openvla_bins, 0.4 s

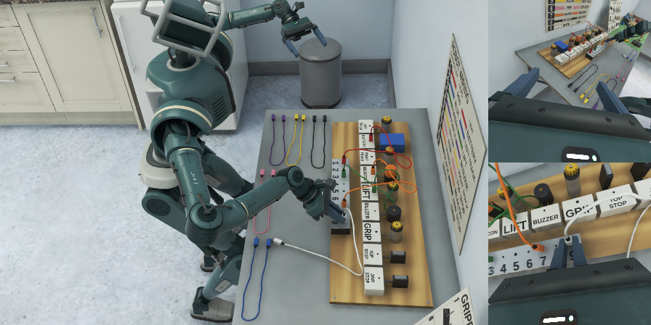R 282 158 1601, 74 55 38, -13 68 -72, 12. L 240 -417 1999, 47 80 -37, -88 39 -29, 110. Base. Camera 1293, -11 -73 -67

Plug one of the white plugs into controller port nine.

129 130 130 128 128 128 0 128 128 128 128 128 128 255 128 128 128
